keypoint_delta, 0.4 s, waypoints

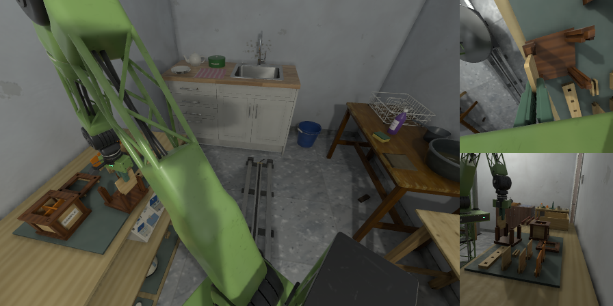R -440 614 545, 0 100 0, -94 0 33, 5. Base. Camera 767, 0 64 76, 100 0 0

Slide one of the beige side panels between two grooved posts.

R500554500496499502504500499
